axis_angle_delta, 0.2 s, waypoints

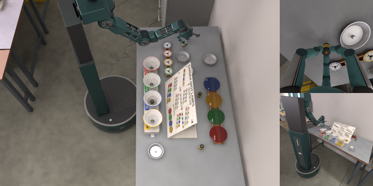R 629 -53 63, -1 0 -100, -97 -26 1, 21, tips 0 -19 152, 16 9 152, -16 9 152. Base. Camera -110 -1200 1741, 14 45 -88, 94 -35 -3

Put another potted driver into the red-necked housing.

position: 0.0 0.0 1.9; gripper: 0.6; thumb: 0.0 1.0 -0.4; index: -1.3 -0.8 -0.7; middle: 1.3 -0.8 -0.7
base: 0.0 0.0 0.0
